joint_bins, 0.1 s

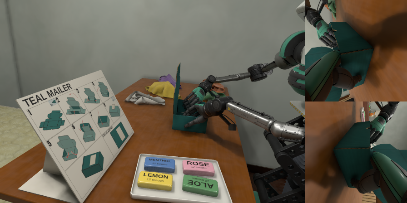R joints 43 49 -53 94 102 -33 -105, 560 -111 31, 67 24 -70, -19 97 15, 9, tips 13 34 123, 20 59 123, 4 58 123, -12 60 121, -27 62 109. L joints 34 48 -46 110 54 -38 -67, 534 110 33, 73 2 -68, 5 100 8, 3, tips 15 -39 124, 20 -57 125, 5 -56 125, -13 -54 121, -27 -55 109. Torso joints 235. Base. Camera 478 1004 434, 23 -92 -32, -96 -26 5

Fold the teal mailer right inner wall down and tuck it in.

128 128 128 128 128 128 128 0 128 128 128 128 128 128 128 128 128 128 128 128 128 128 128 128 128 128 128 128 128 128 0 128 128 128 128 128 128 128 128 128 128 128 128 128 128 128 128 128 128 128
